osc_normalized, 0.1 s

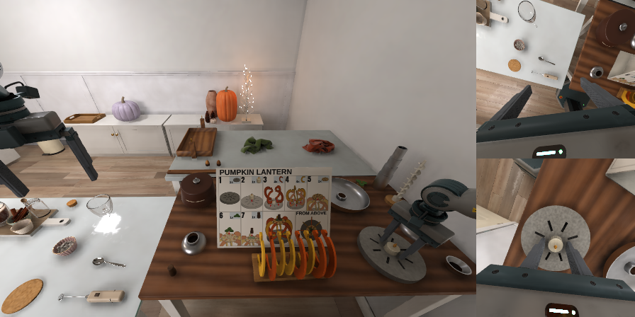R 496 -512 48, 0 0 -100, 91 42 0, 54. L 419 472 352, 0 0 -100, 48 -88 0, 128. Base. Camera 142 6 636, 82 6 -56, 8 -100 0

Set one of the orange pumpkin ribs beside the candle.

[-0.013, 0.053, 0.102, 0.000, -0.001, -0.100, 0.16, 0.000, 0.000, 0.000, 0.000, 0.000, 0.000, -1.00, 0.000, 0.000, 0.000]
